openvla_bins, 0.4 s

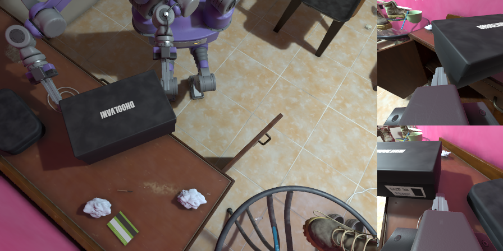R -429 -64 832, 41 88 24, -89 44 -10, 0. L -81 -137 886, 3 99 14, -98 6 -17, 0. Camera 1545, 5 -37 -93

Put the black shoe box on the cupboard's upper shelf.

149 102 138 141 147 174 4 142 154 117 156 147 171 0
